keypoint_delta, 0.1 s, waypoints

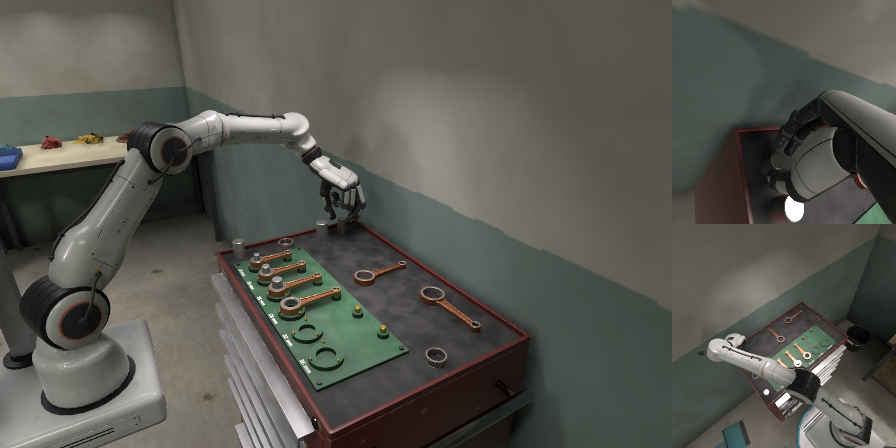R 10 501 1176, 0 100 1, 98 0 -19, 33, tips 21 39 177, 34 93 178, 9 94 178, -14 57 93, -30 55 84. Base. Camera 562, -1 41 91, 100 1 0

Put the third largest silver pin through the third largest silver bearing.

R500511499503500501495501503t500501500i500499500m500500500r500500500l500501500 B500500500
